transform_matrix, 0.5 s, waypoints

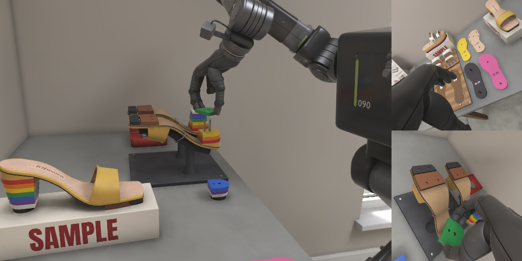R 428 -176 190, 1 0 -100, 37 -93 0, 44, tips 15 15 125, 24 74 126, 6 75 125, -10 41 60, -21 40 55. L 325 266 315, 0 0 -100, -100 0 0, 96, tips 15 12 123, 21 -106 124, 4 -106 125, -13 -107 122, -28 -104 102. Base. Camera 708 535 343, -32 -91 -27, -94 33 1
right matrix: 0.930 0.368 0.011 0.428 0.368 -0.930 0.002 -0.176 0.011 0.002 -1.000 0.190; gripper: 0.044; thumb: 0.015 0.015 0.125; index: 0.024 0.074 0.126; middle: 0.006 0.075 0.125; ring: -0.010 0.041 0.060; little: -0.021 0.040 0.055
left matrix: 0.001 -1.000 -0.002 0.325 -1.000 -0.001 -0.001 0.266 0.001 0.002 -1.000 0.315; gripper: 0.096; thumb: 0.015 0.012 0.123; index: 0.021 -0.106 0.124; middle: 0.004 -0.106 0.125; ring: -0.013 -0.107 0.122; little: -0.028 -0.104 0.102
base: 0.000 0.000 0.000

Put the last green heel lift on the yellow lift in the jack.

right matrix: 0.994 -0.109 -0.005 0.406 -0.109 -0.994 -0.002 -0.219 -0.004 0.002 -1.000 0.178; gripper: 0.030; thumb: 0.015 0.021 0.124; index: 0.023 0.071 0.125; middle: 0.006 0.073 0.124; ring: -0.011 0.042 0.060
left matrix: 0.001 -1.000 -0.003 0.325 -1.000 -0.001 -0.001 0.265 0.001 0.003 -1.000 0.315
